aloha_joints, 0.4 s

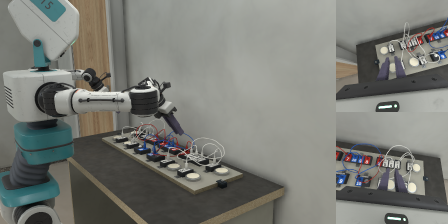R joints 92 55 -90 116 60 -76 65, 554 -234 180, 58 -1 -82, 0 -100 1, 18. L joints 109 74 -106 119 72 -62 43, 525 317 192, 57 -7 -82, -13 -99 0, 19. Torso joints 354. Base. Camera -234 -1322 554, 55 81 -21, 82 -56 -3
[1.900, 1.285, -1.854, 2.084, 1.259, -1.086, 0.755, 0.14, 1.604, 0.963, -1.566, 2.031, 1.044, -1.318, 1.133, 0.14, 0.354, 0.000, 0.000, 0.000]

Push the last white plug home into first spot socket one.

[1.969, 1.395, -1.787, 2.215, 1.335, -1.210, 0.739, 0.14, 1.604, 0.963, -1.567, 2.032, 1.043, -1.319, 1.134, 0.14, 0.354, 0.000, 0.000, 0.000]
